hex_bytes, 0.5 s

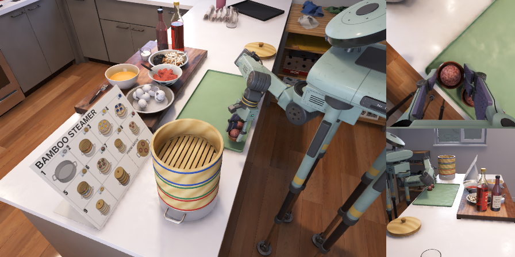R 180 753 776, -25 96 -12, -42 0 91, 56. Base. Camera 809, 0 68 73, 100 0 0

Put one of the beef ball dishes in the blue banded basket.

98E75D6B0800800800963800800800
